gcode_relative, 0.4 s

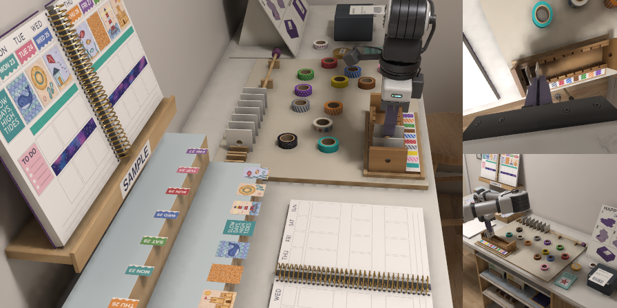R 554 142 91, 7 -9 -99, 14 -98 10, 2. Camera 442 1105 647, 35 -77 -53, -93 -37 -8

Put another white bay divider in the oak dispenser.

G91 G1 X-3.3 Y-0.4 Z-2.1 A-0.2 B0.0 C-0.4 S0.5
